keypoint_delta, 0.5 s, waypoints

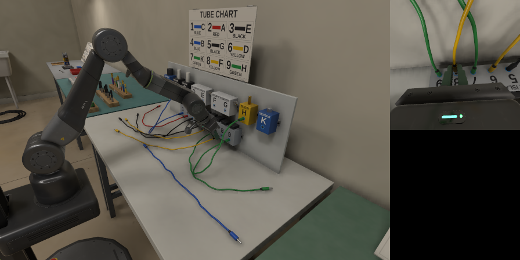R 105 486 904, 47 82 33, -57 0 82, 11. Base. Camera 1422, 1 45 89, 100 -1 0

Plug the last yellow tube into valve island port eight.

R503501501492501510504501492
